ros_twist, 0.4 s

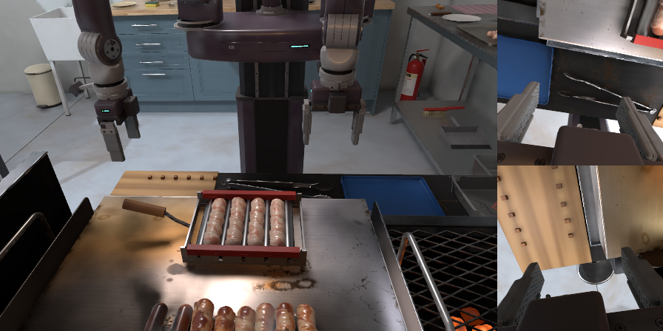R 335 -334 222, 0 0 -100, 100 0 0, 94. L 341 133 246, 0 0 -100, 0 -100 0, 94. Base. Camera 1025 13 625, -83 -8 -55, -7 100 -3

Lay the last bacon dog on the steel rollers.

right_twist: {linear: {x: -0.001, y: 0.001, z: 0.001}, angular: {x: 0.00, y: 0.00, z: 0.00}}
right_gripper: {position: 0.094}
left_twist: {linear: {x: -0.032, y: 0.023, z: 0.005}, angular: {x: -0.01, y: -0.02, z: 0.00}}
left_gripper: {position: 0.094}
cmd_vel: {linear: {x: 0.000, y: 0.000}, angular: {z: 0.000}}
